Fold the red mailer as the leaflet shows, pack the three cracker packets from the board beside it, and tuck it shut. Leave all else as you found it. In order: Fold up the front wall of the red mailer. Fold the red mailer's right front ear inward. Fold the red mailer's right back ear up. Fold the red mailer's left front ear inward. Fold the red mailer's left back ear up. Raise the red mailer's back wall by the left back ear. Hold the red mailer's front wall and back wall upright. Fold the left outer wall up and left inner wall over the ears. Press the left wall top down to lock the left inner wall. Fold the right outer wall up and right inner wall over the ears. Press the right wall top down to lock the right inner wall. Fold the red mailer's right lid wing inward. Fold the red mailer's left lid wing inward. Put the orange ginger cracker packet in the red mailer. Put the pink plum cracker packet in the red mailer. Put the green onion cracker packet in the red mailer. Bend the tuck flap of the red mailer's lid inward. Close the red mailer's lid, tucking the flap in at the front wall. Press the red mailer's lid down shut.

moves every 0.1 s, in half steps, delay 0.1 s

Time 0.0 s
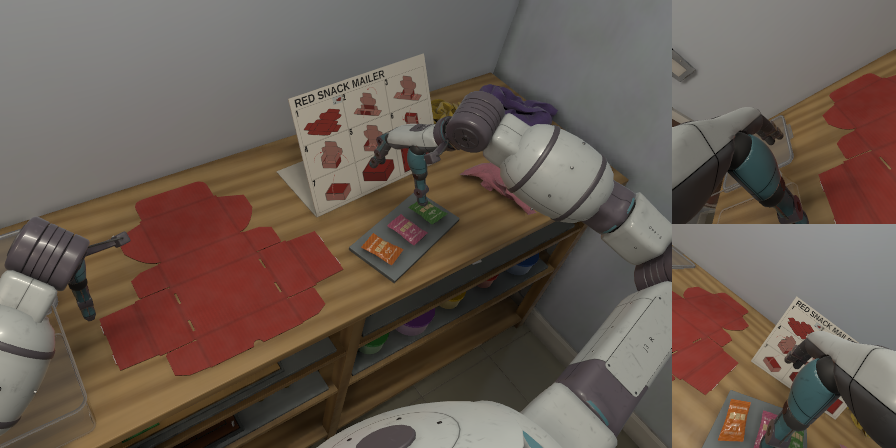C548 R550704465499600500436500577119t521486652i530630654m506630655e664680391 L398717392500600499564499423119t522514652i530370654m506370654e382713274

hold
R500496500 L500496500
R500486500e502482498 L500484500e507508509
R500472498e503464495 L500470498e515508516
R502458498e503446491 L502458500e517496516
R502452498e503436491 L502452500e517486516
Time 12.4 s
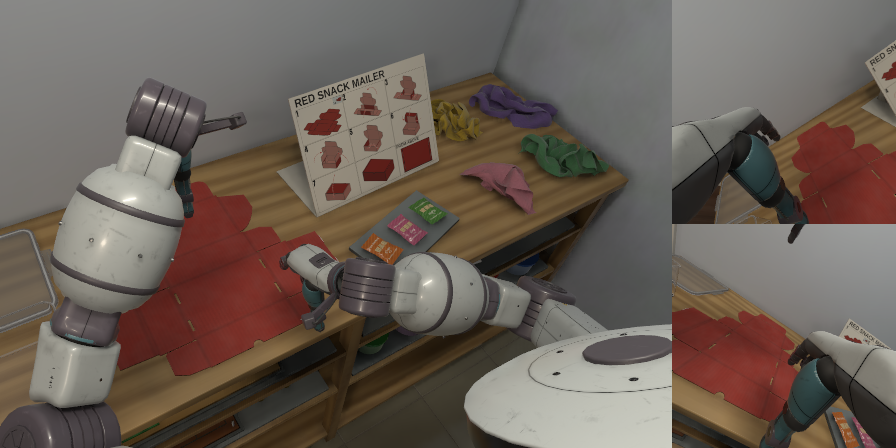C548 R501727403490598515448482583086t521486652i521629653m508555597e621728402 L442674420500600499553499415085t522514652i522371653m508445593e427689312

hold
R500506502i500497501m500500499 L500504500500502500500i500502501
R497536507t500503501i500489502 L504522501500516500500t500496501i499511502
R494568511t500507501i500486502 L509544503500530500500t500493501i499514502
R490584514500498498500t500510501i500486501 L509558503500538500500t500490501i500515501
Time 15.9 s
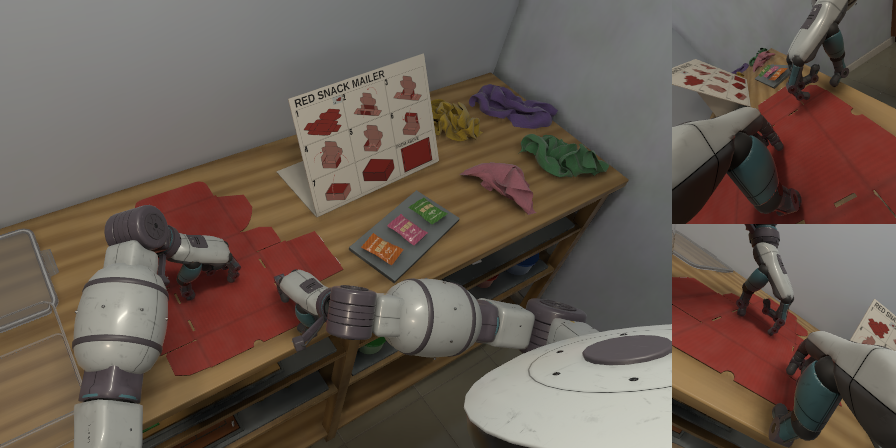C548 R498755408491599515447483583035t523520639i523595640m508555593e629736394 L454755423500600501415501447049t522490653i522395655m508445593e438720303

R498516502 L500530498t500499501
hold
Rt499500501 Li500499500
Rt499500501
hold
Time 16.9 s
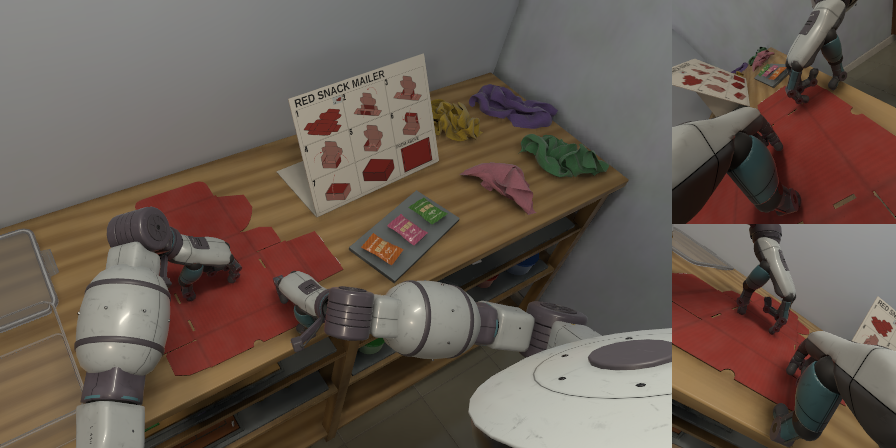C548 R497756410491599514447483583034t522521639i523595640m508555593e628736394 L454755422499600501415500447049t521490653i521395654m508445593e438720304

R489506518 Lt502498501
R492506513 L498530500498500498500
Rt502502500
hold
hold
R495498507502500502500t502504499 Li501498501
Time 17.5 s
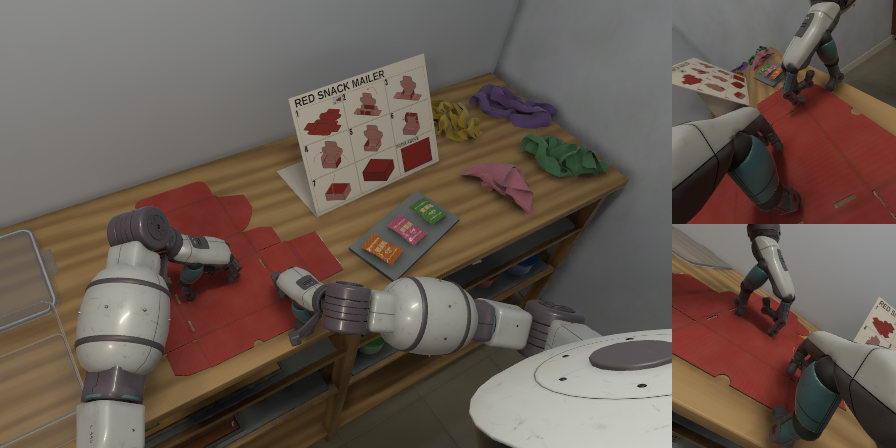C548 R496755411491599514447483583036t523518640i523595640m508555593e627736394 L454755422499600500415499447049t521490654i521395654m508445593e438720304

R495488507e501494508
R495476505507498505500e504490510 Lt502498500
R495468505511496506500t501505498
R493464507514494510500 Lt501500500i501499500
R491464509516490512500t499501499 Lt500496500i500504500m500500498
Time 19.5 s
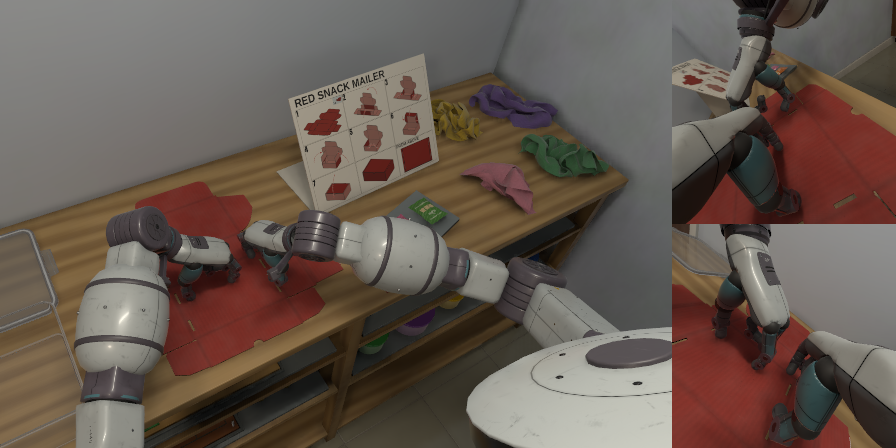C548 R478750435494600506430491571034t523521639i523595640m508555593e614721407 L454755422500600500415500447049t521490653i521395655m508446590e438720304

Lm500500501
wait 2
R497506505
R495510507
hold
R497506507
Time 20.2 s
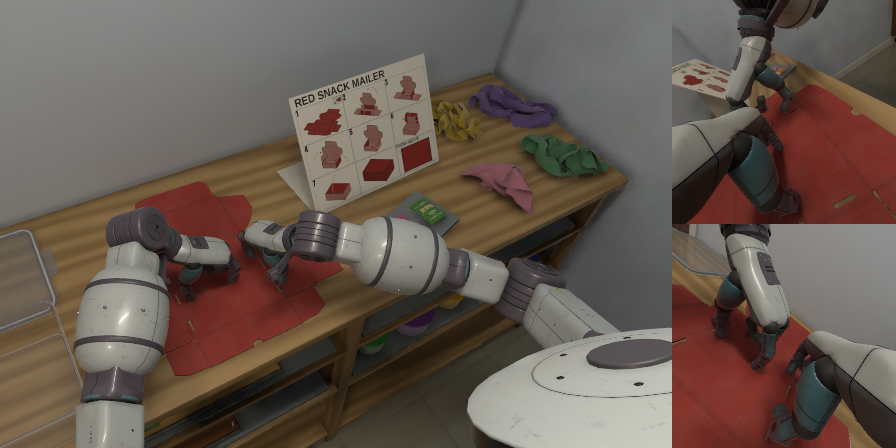C548 R478750435494600506430491571034t523521639i523595640m508555593e614721407 L454755422500600500415500447049t521490653i521395655m508446591e438720304

hold
hold
R521496468502508502500
R547488434505516503500
R560484414505518503500e546522483
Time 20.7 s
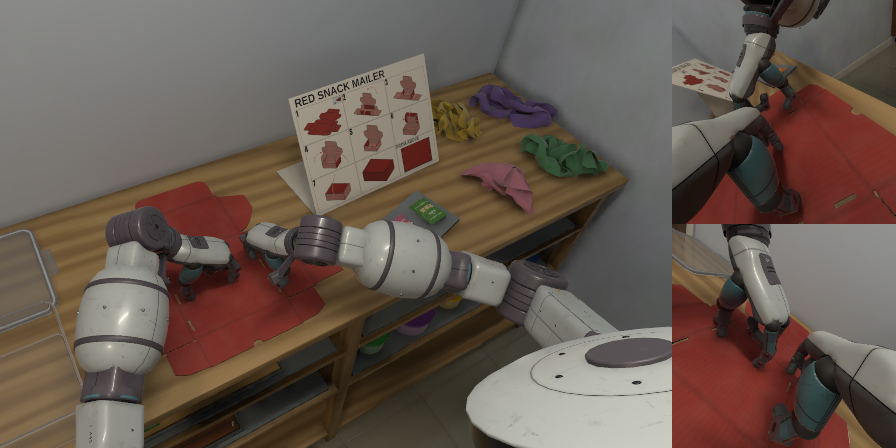C548 R483749429493599508434489574034t523521639i523595640m508555593e618723405 L454755422500600500415500447049t521490653i521395655m508446591e438720304

R560482416505518503500e540518486
R558482416505518503500e534520483 Le499504492
R555492423504518501500e527524480
R538524446504512501500e523524476
R520556473502506500500e519526477
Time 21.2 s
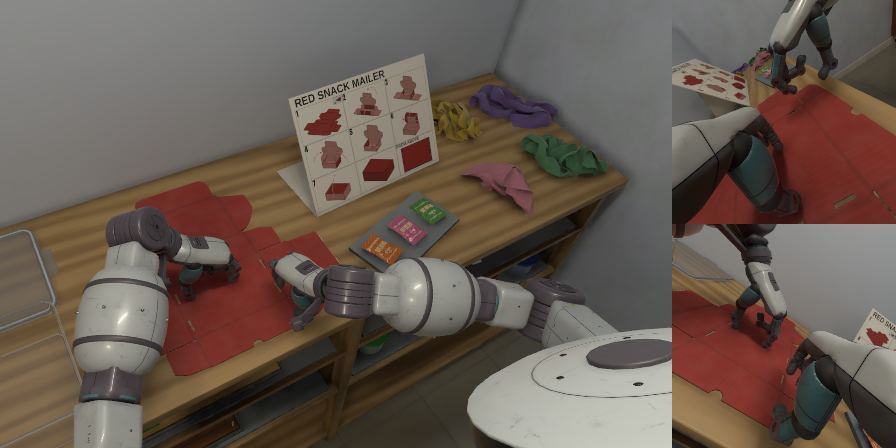C548 R497746409490598515446482582034t523521639i523595640m508555593e627729400 L454755422500600500415500447049t521490653i521395655m508446591e438719304

R507550493500504498500e510518484
hold
R496504503
hold
hold
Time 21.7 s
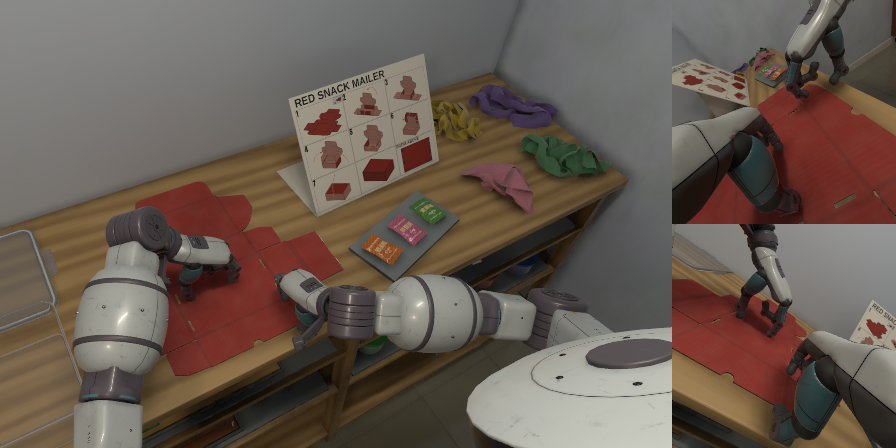C548 R498752408491598515448482583034t523521639i523595640m508555593e629731398 L454755422500600500415500447049t521490653i521395655m508446591e438720304

hold
R497512505
R497520507
R497526507
R497524507
R497516505
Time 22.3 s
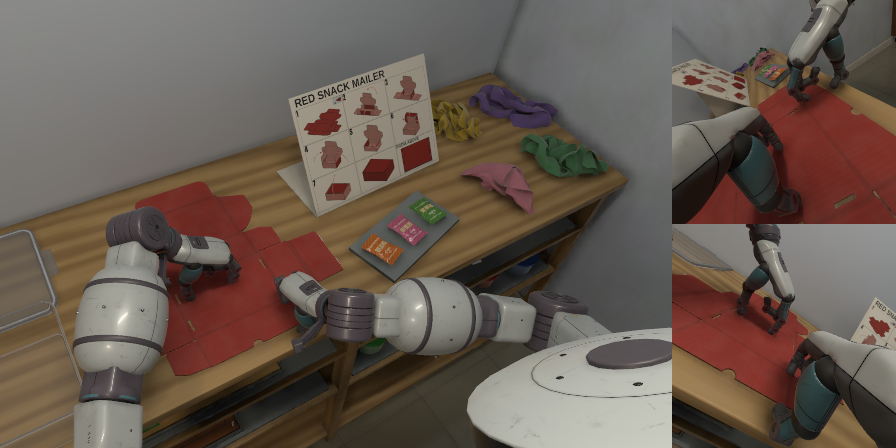C548 R498756408491598515447483583034t523521639i523595640m508555593e629733397 L454755422500600500415500447049t521490653i521395655m508446591e438720304

hold
hold
R495510509t500499500
R492508513t500499501
R491508518
R489508518
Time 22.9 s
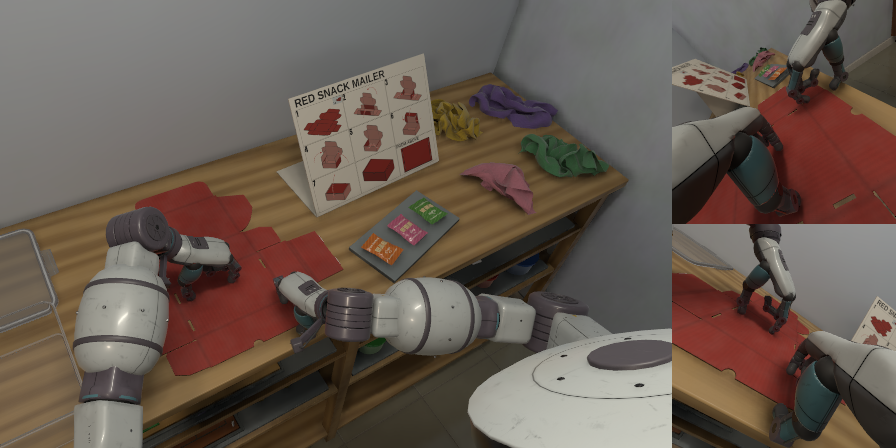C548 R497756409491599514447483583035t523520638i523595640m508555593e628732397 L454755422500600501415500447049t521490653i521395655m508446591e438720304

R489510518
R489510518
Rt501501500
Rt501503500
R494512511
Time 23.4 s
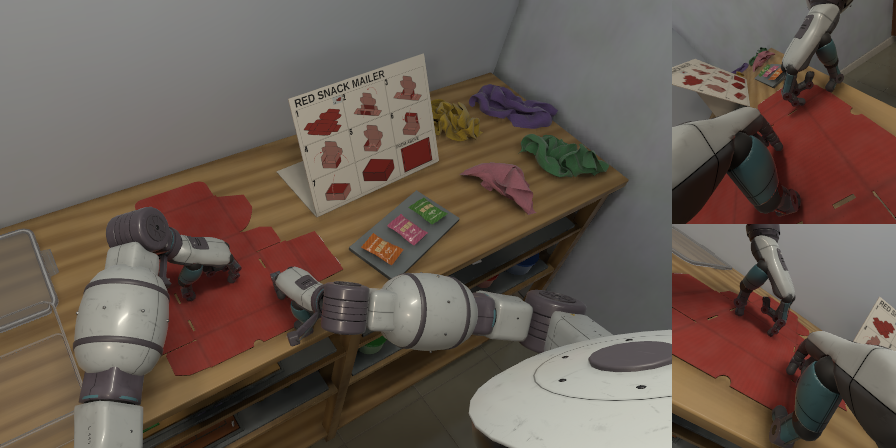C548 R496756411491599514447484583037t522518639i523595640m508555593e627732398 L454755422500600501415500447049t520490653i520395655m508446591e438720304

Rt501504500
R494510511
R496502511502500502500t502505499
R495492509505500503500e505492505
R495480507507498505500t502506498
R493470505509496507500t502506498
R491466507514494510500t502506497
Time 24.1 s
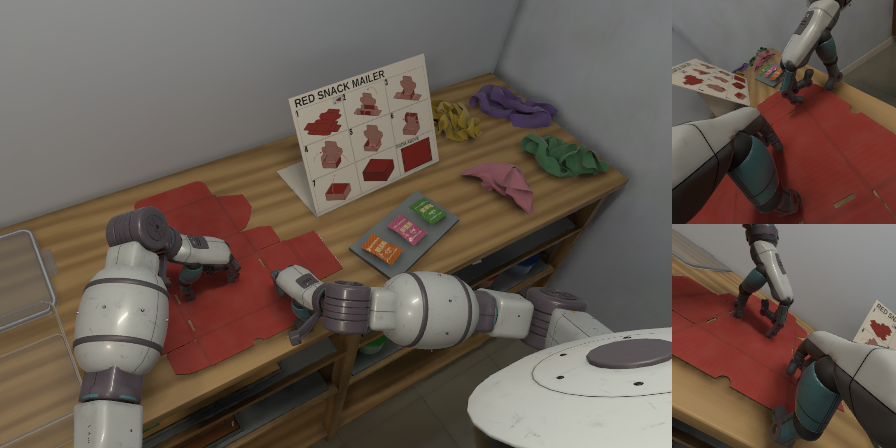C548 R496752412489598517446480582036t523519640i523595640m508555593e628730399 L454755423500600501415500447049t521490653i520395655m508446591e438719304

R489462510516490514500t502506497
R486460516518486513500
R481460523518486513500
R475468532514486512500e514478514
R470478541507486507500
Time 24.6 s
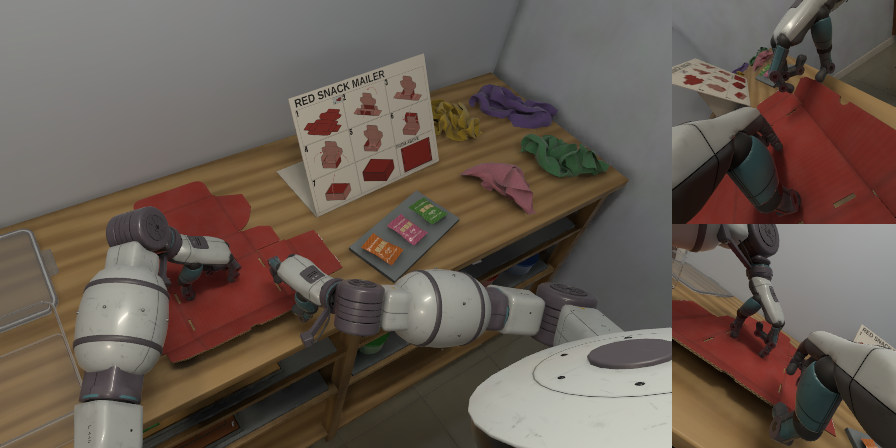C548 R493742415477593529441463572033t523522638i523595640m508555593e633727401 L454755423500600501416500446049t521490653i520395655m508446591e438719304

R464492552498486500500
R460508557489490492500t501502500
R460522555484494486500t501501501
R461528550481498485500t500501502e453476523
R465532548481500483500t500501501
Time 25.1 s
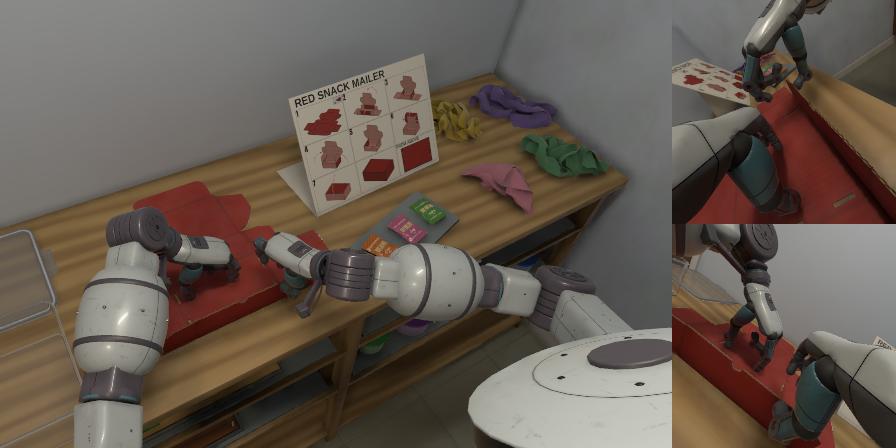C548 R485742426480596521433471568033t525522637i523595640m508555593e626720407 L454755423500600501416500446049t521490653i520395655m508446591e438719303

R467534548481500481500t499502501
R471540545483500482500t498501501
R474540540486500488500
R484528527
R493524517
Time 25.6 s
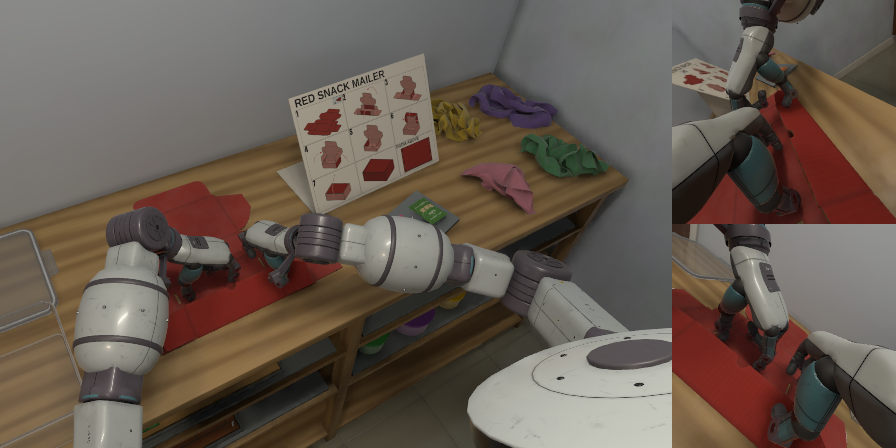C548 R479748434494600506430492571037t525518639i523595640m508555593e615717410 L454755422500600501416500446049t520489653i520394655m508446591e438719303

Rt498505500
Rt498506500
R496522513502500502500
Rt497506500
R499514506505498503500t497504503i499502504
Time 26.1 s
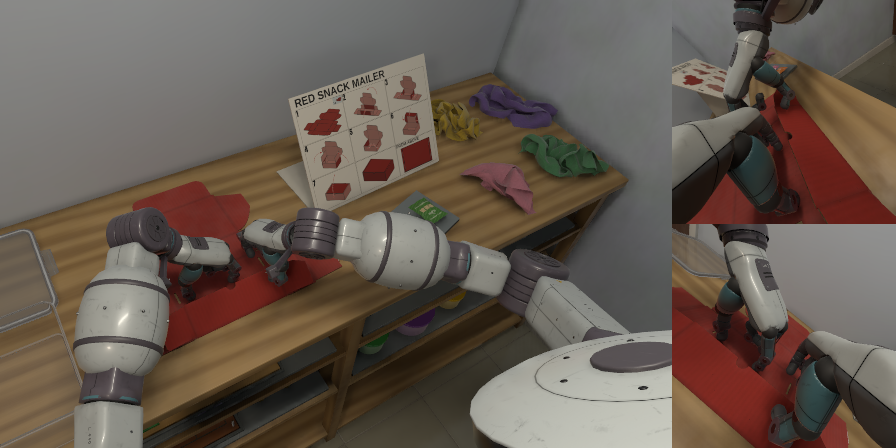C548 R479748434495600505430493571036t524518639i523595640m508555593e614717410 L454755422500600501416500446049t519489653i520394655m508446591e438720303

R509490491507492507500t496502507i499502508
R522466470509488509500t496502511i498508514e547490505
R536450456507486507500t496499511i499506510e552482508
R550446454500488502500t498497507i499511506e554476510
R570452471495490495500t499491503i500512501e566468510
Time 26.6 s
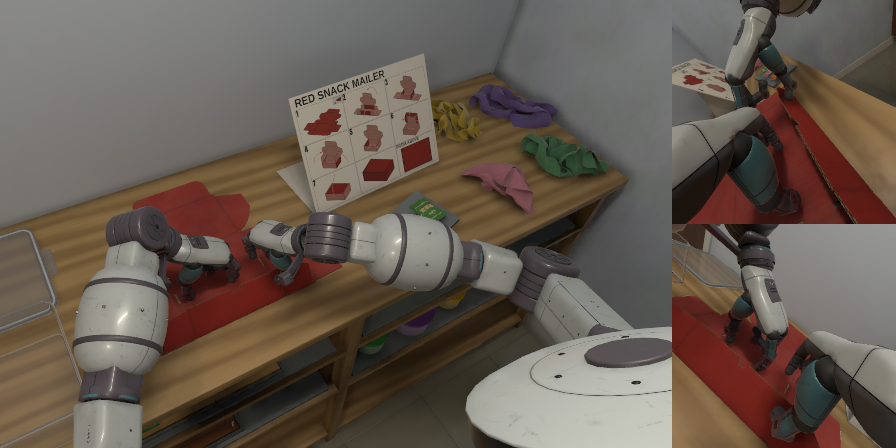C548 R484740427490599509425487565040t520519651i521604654m508555593e624714411 L454755423500600501415500447049t521490653i521395655m508446591e438720304

R589460488491492491500t501485501i500514500e578458510
R601464499490492487500t498480501i500512500
R605470496490492487500t503480501i500507501
R604486490490492489500t502483499i501509499
R603508484493494493500t503489498i501508498
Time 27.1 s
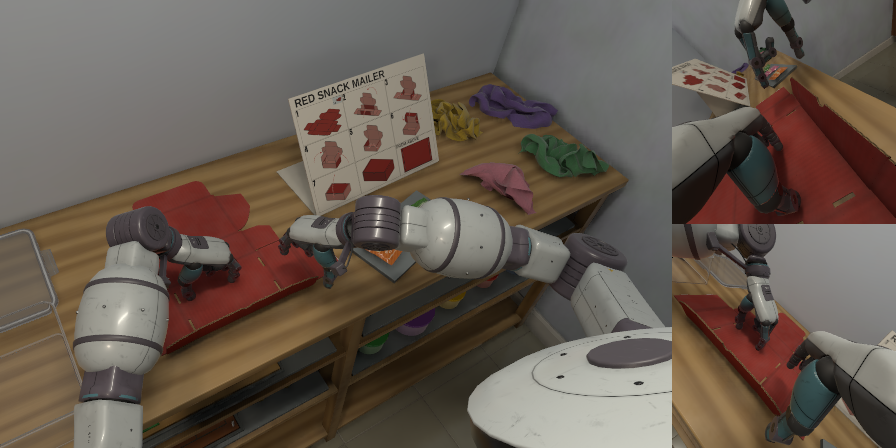C548 R509730423498600503420497560074t520495654i521622655m508555593e646704412 L454755423500600500415500447049t521490653i521395655m508446591e438719304

R600532479495494497500t500494498
R591552476498494498500
R567572475498496498500e582492465
R537582476t500499500e546506473
R493580479498502498500
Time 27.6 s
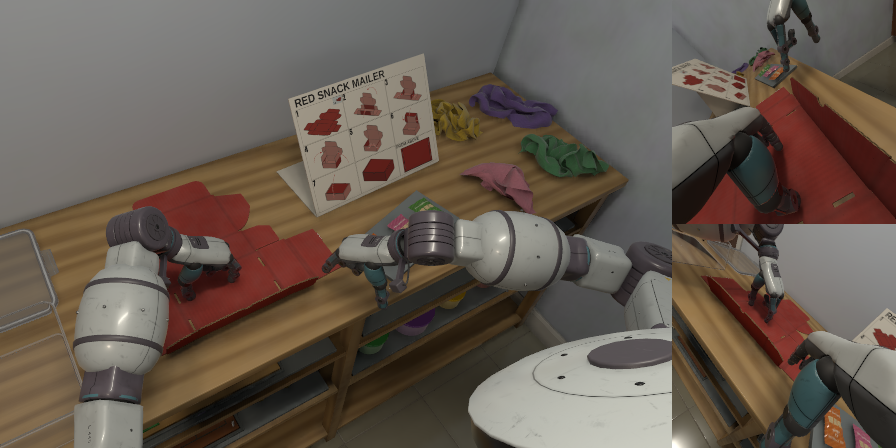C548 R531742416500600500418499557085t521487651i522630653m508555593e669701403 L454755422500600501415500447049t520490653i520395655m508446591e438720304

R460566490
R446540518500498498500
R449518550500490498500
R456506568500484500500
R460504567500478502500
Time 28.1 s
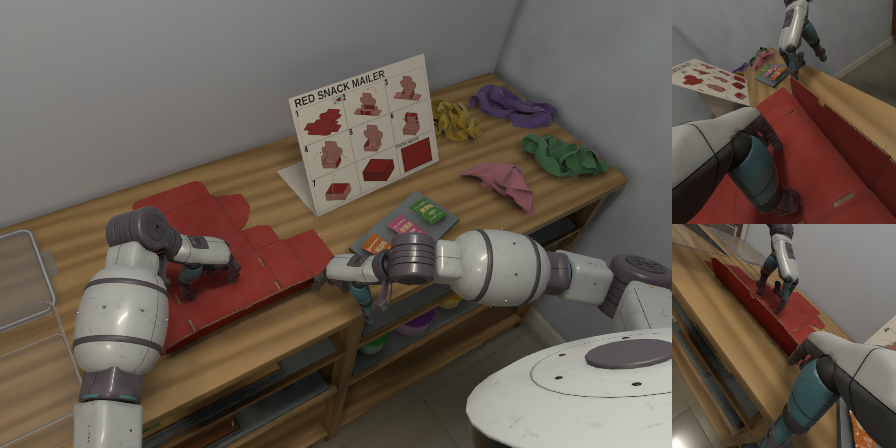C548 R521753420501600500416501553086t521486652i522629653m508555593e658708405 L454755422500600501415500447049t520490653i521395655m508446591e438720304

R460504555500470502500e471484521
R460502543500464500500
R461502534500462500500
R462502526498462500500
R463502522498462502500
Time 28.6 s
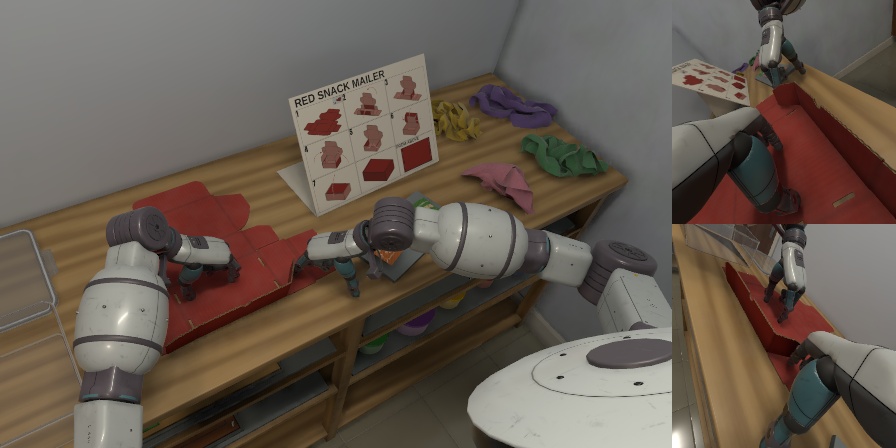C548 R512753431501600500404501527086t521486652i522629653m508555593e649705410 L454755422500600501415500447049t520490653i521395655m508446591e438719304

R464500518500462502500i500501499
R464502504500460500500
R466502491500462500500i500502499
R468504477498464500500
R473504468498468500500
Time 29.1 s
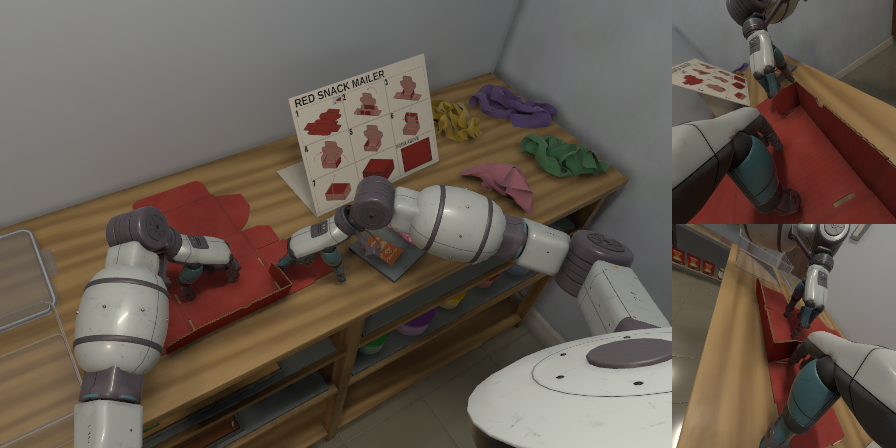C548 R503752432500600500400500492086t521486652i521630652m508555593e639705413 L454755423500600500415500447049t520490653i521395655m508446591e438719304

R477504459500476498500i500498500
R486506460500484498500i501497501
R492504475i501496501
Ri501494502
Ri501493502
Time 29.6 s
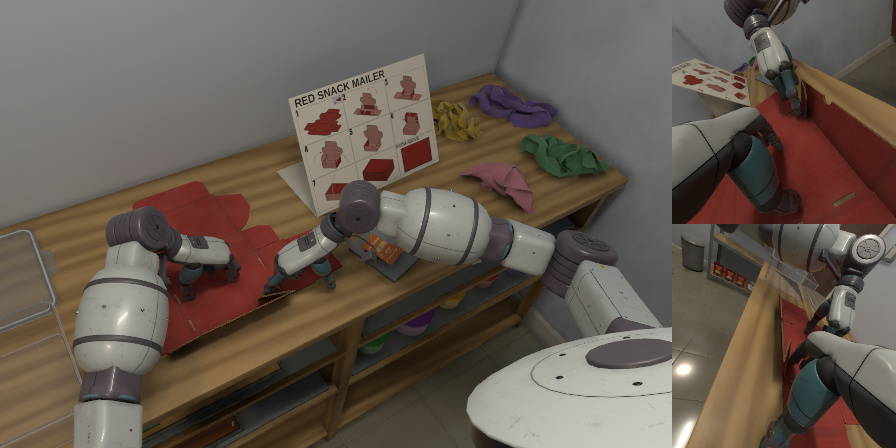C548 R500752423500600500403500477084t521486652i521626653m508555593e635706414 L454755422500600500415500447049t520490653i521395655m508446591e438719304

Ri501492503
R499502506t500507501i501489503
R503496530t500510502i500492501
R509486557500498500500t500512501i500492499
R513462571500494500500t500512501i500494499e496470515
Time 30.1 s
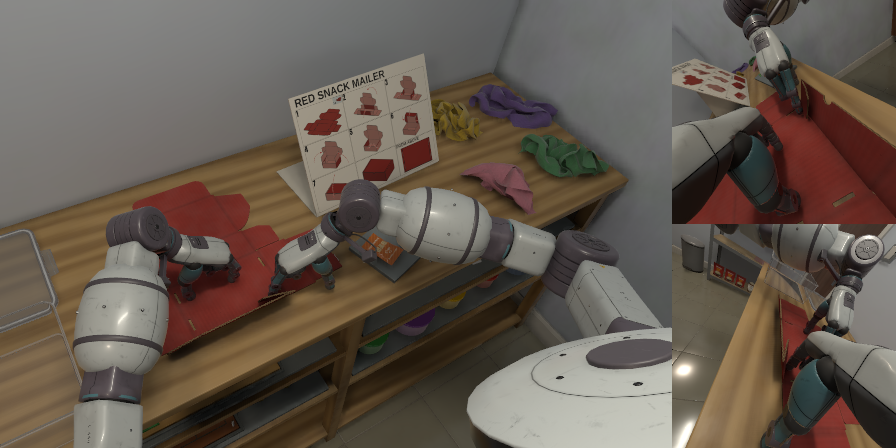C548 R501750429500600500403500476069t522495653i522613656m508555593e635705414 L454755422500600501415500447049t520490653i521395655m508446591e438719304

R512442567500488500500t500512500i500493499e491462520
R503432572500482500500t500511500i500492498e473460520
R494440578498476500500t500510499i500490492
R473458587496478503500t500510495i501491489
R457484590497482507500t501511487i500496492
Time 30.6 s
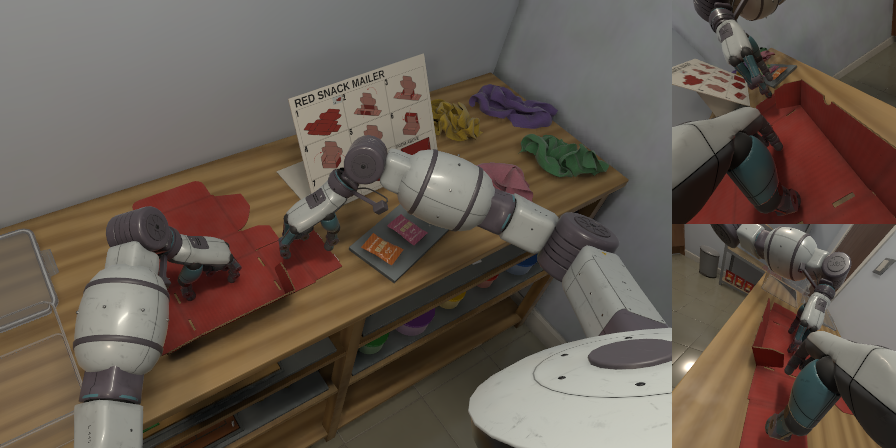C548 R502736445499600500407499462047t522510653i522600650m508555593e626696419 L454755422500600501415500447049t520490653i520395655m508446591e438719304

R440508586496490511500t501507489i501497492
R431526579494498513500t500500497
R428542572492500515500t501501496e406508496
R433550563494502513500t498502496
R447568538497502509500t501502495
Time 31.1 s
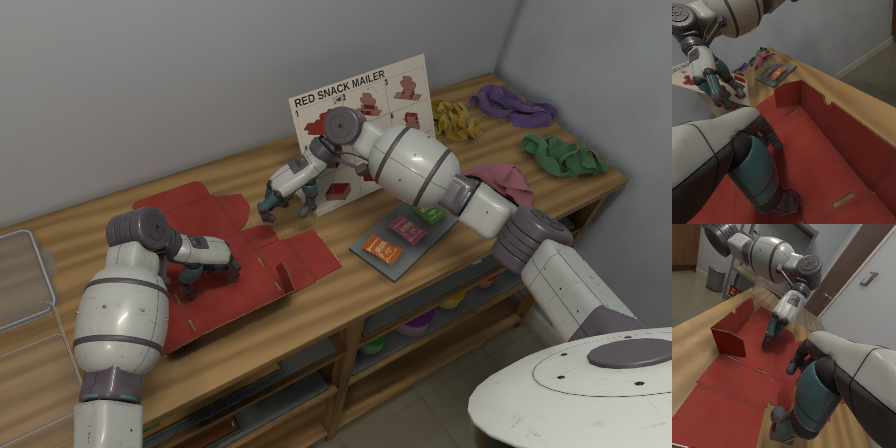C548 R486739465487599493411485457036t523519642i523595640m508555593e602697419 L454755422500600501415500447049t520490653i520395655m508446591e438720304

R463578512t500501498
R482562501
R494530501
hold
hold
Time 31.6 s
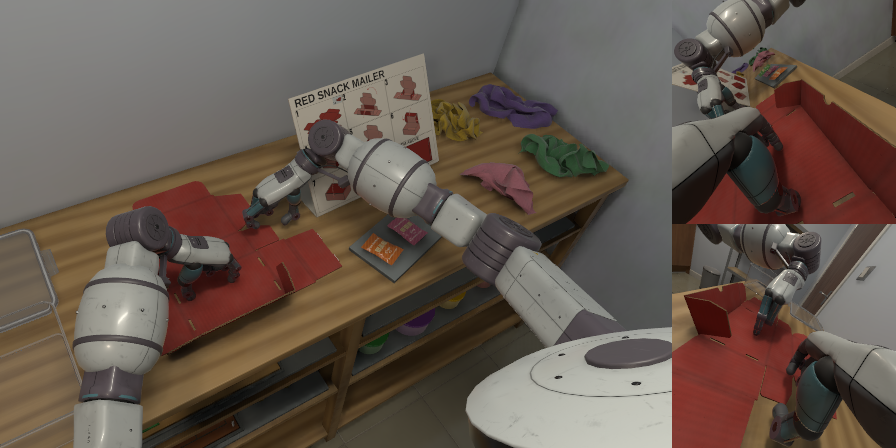C548 R480751468485599492411483457034t523521639i523595640m508555593e596701416 L454755423500600500415500447049t521490653i521395655m508446591e438720304

R494516501
R494526501500500500500
R494532501
R494530501
R496522501
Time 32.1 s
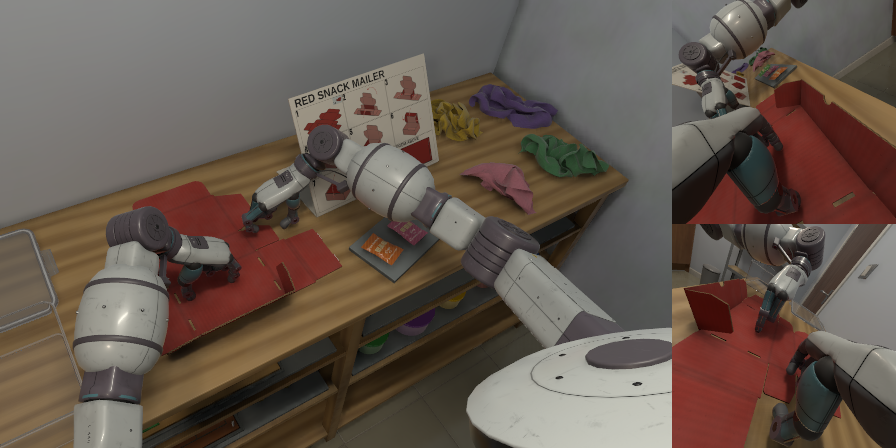C548 R479755467484599493411483457034t523521638i523595640m508555593e594703415 L454755422500600501415500447049t520490653i521395655m508446591e438720304

hold
hold
R494510499t501499501
R490508498t501498501
R485508494
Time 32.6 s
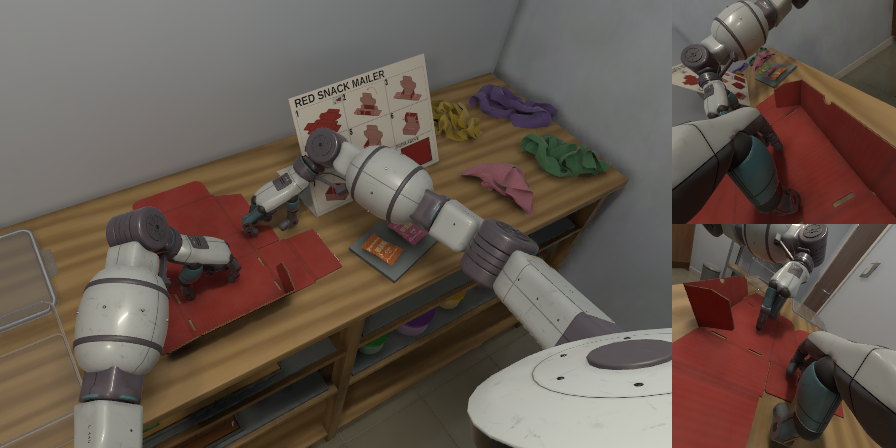C548 R478755467485599493411483457034t523521638i523595640m508555593e594703415 L454755422500600501415500447049t520490653i520395655m508446591e438720304

R483510493t501499501
R483510493
R483510493
R487510496
Rt501500501
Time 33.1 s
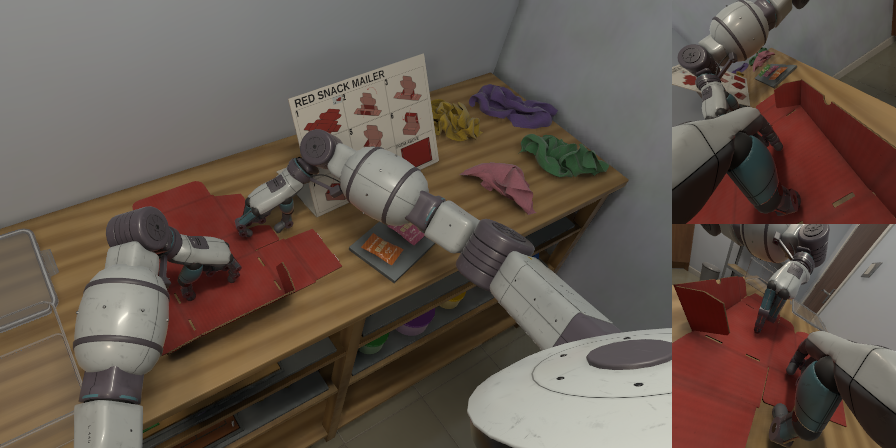C548 R475755465485599493411483457035t523520639i523595640m508555593e592704415 L454755422500600501415500447049t520490653i520395655m508446591e438720304

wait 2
R498500502498500502500e507494503
R501490504497500505500
R501478504495500509500
R498472502494500511500t500500499
R494466501490500516500
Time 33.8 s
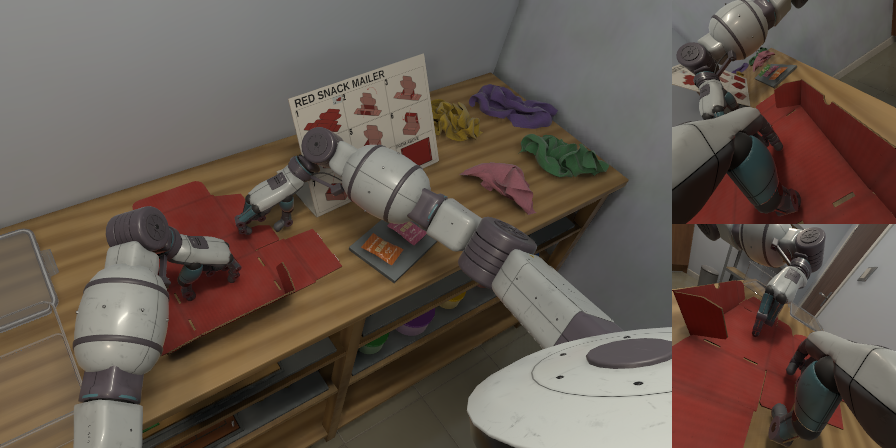C548 R475752465481598491412479457035t524520640i523595640m508555593e594703415 L454755422500600500415500447049t520490653i521395655m508446591e438719304

R492466499489500520500t499500499
R485468492487500522500
R476470488489500520500
R463480481
R454494475502500498500
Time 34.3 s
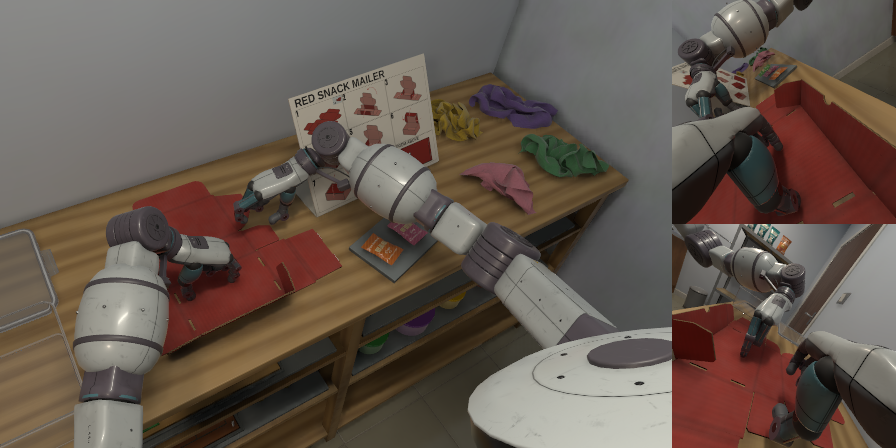C548 R471742462465592483417461460035t523520639i523595640m508555593e595706414 L454755423500600500415500447049t520490653i521395655m508446591e438719304

R447506474506500487500
R448516478509500482500e460474504
R449524482511500478500
R449530484511500478500
R453536481509500478500
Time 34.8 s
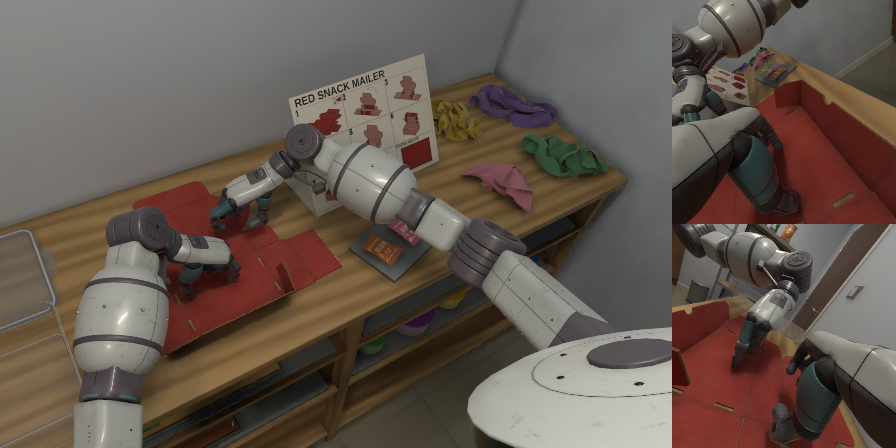C548 R459744456478597489413475458035t523520639i523595640m508555593e583701414 L454755422500600500415500447049t520490653i521395655m508446591e438719304

R460542480507500483500
R467544481506500489500
R474546486
R485532494
R494516501
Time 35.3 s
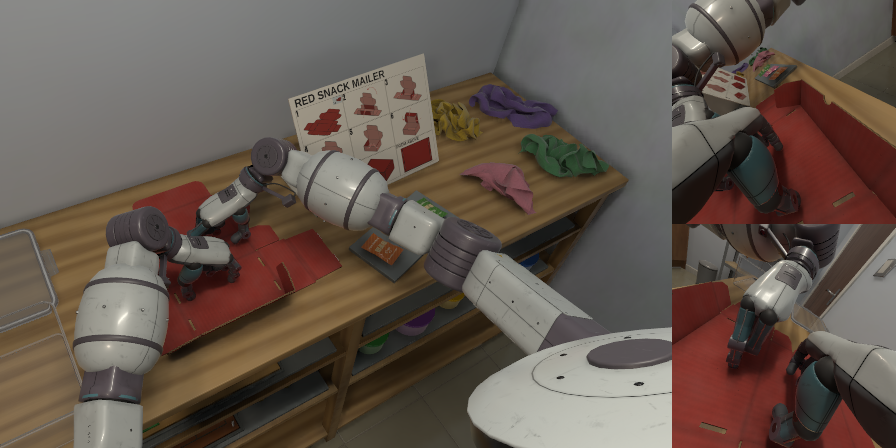C548 R451755451488599494411487457035t523520639i523595640m508555593e574701411 L454755422500600500415500447049t520490653i521395655m508446591e438719304

hold
hold
R532490523498500502500
R566478545e563494525
R588470559498502502500e575490529
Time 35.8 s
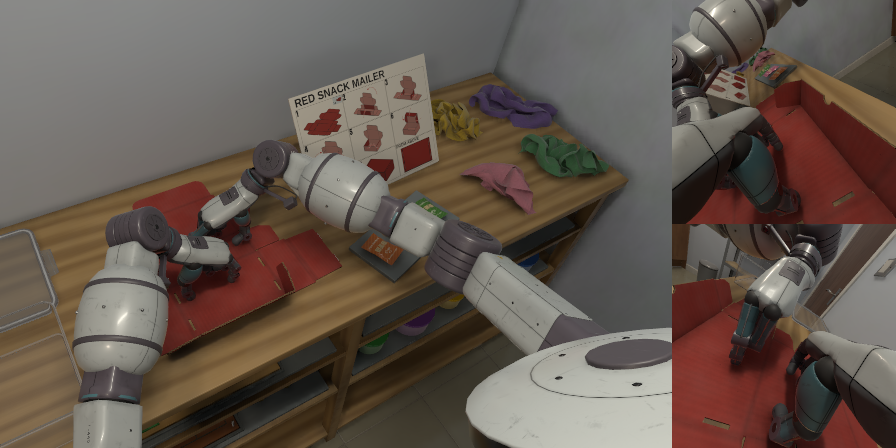C548 R457752455487599494411486457035t523520639i523595640m508555593e580701413 L454755422500600500415500447049t521489653i521394655m508446591e438719304

R587470555496500503500e570490524
R585470554496500503500
R579480553
R554514538498500500500
R530550522
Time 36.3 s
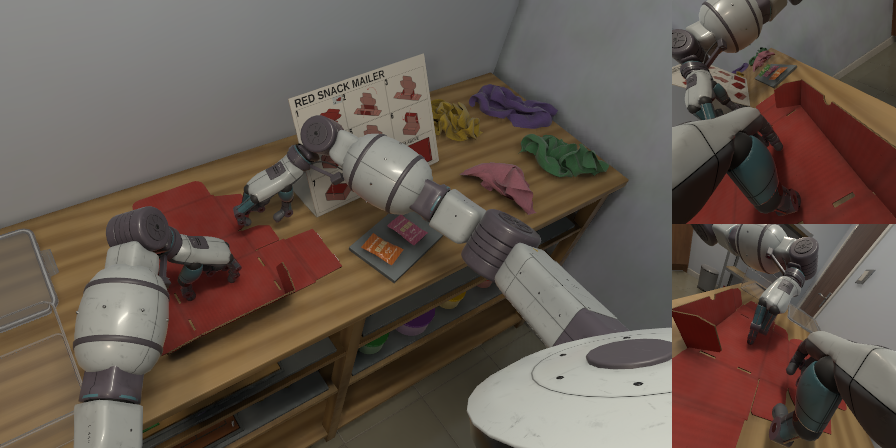C548 R479748467484599493411483458035t523520639i523595640m508555593e596699417 L454755422500600501415500447049t520490653i520395655m508446591e438719304

R507552507
R499524504
R496504503500500500500
hold
hold
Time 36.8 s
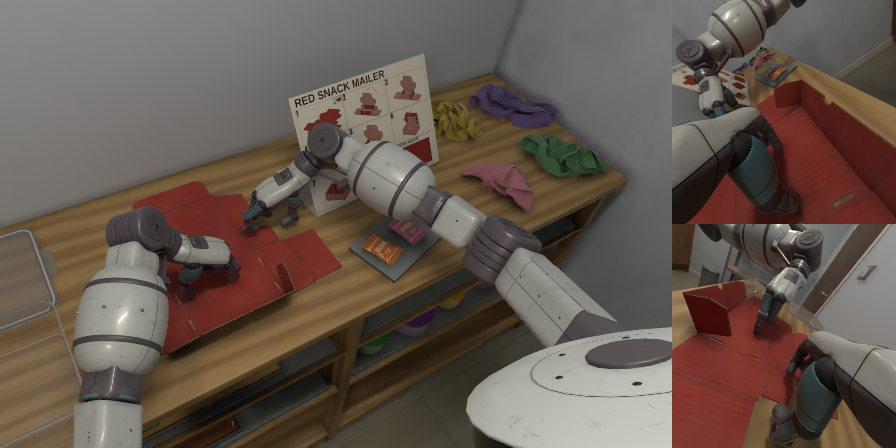C548 R479752467484598493411483457035t523520639i523595640m508555593e595702416 L454755422500600501415500447049t520490653i521395655m508446591e438719304

hold
R496514503
R494522501
R492528501
R492524501
hold
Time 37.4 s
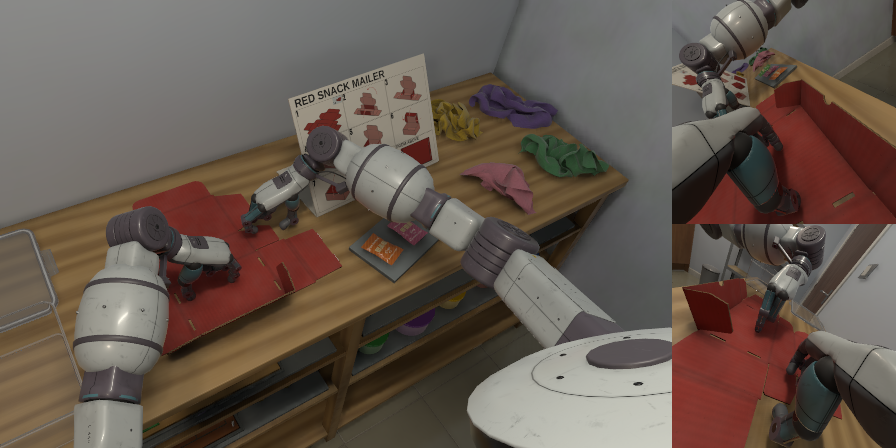C548 R479755467484598493411483457035t523520638i523595640m508555593e594703415 L454755422500600501415500447049t520490653i521395655m508446591e438719304

R498512502
Rt500500501
hold
R496510503
R492510499
R487510496
R485510494t501500501e494498501
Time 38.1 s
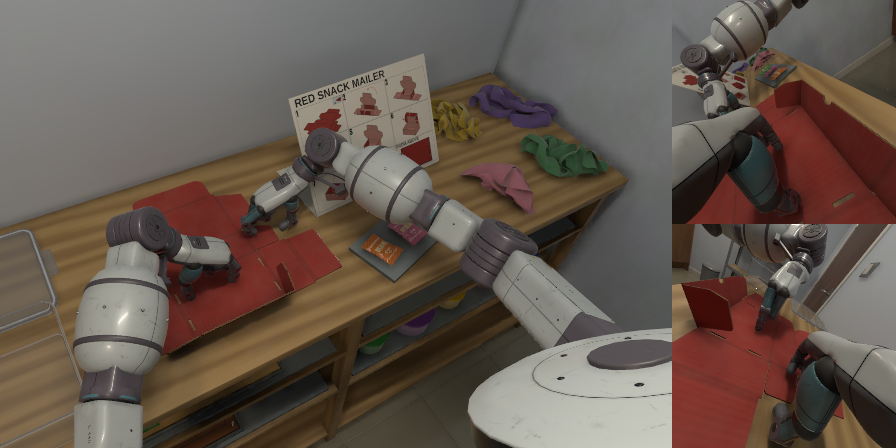C548 R478755467485599493411483458034t523521638i523595640m508555593e593703415 L454755422500600501415500447049t520490653i520395655m508446591e438720304

R483510493
R483510493
R485510492t501500501
R489510496
hold
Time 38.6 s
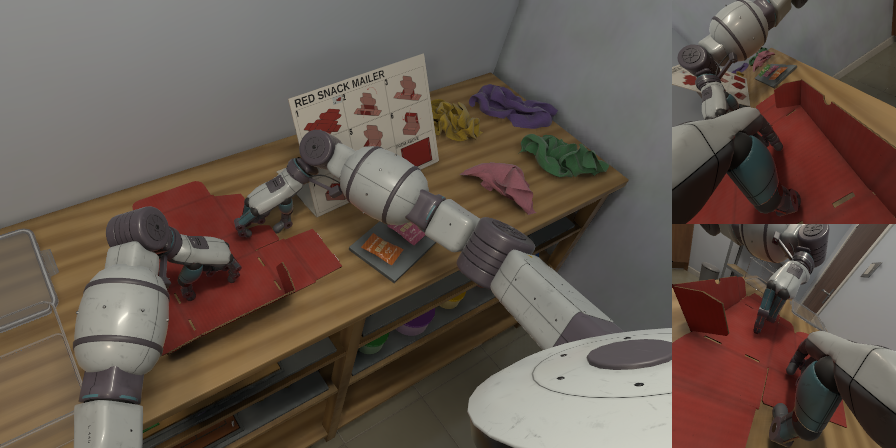C548 R475755465485599493411483457035t523520639i523595640m508555593e592703415 L454755422500600501415500447049t520490653i520395655m508446591e438720304

hold
R496500503498500502500
R496490503497500505500
R499478504495500507500
R498470502494500511500t501502500
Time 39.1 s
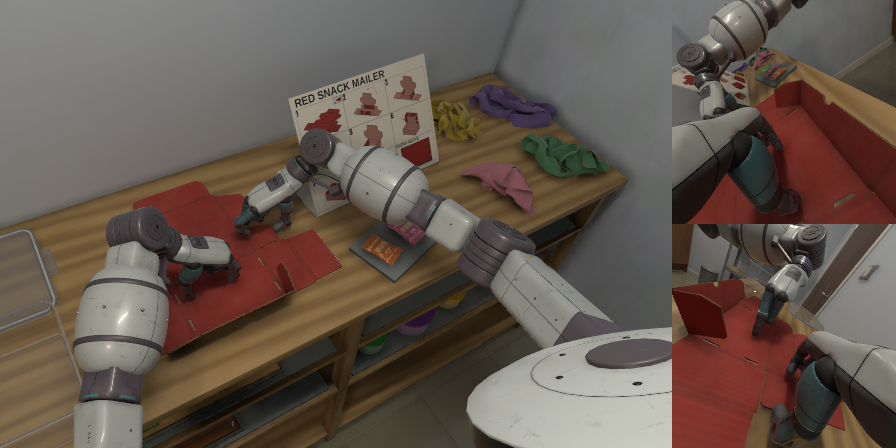C548 R475753465482598492412480458035t524520640i523595640m508555593e593703415 L454755422500600500415500447049t520490653i521395655m508446591e438720304

R496466501491500518500
R491466497489500520500t500501499
R485468494489500522500t499500499
R476470490489500520500
R465482481e491504497
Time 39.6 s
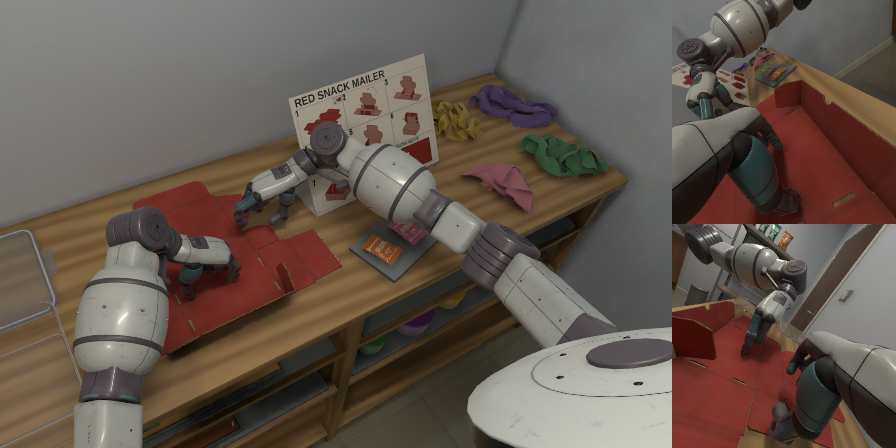C548 R472742462466593484417462460034t524521639i523595640m508555593e595706414 L454755422500600501415500447049t520490653i521395655m508446591e438720304

R454492475500500498500e480492499
R447506474506500487500e466484501
R446514478509500482500e455478499
R448526480511500478500e449476498
R449530482511500478500e443474497
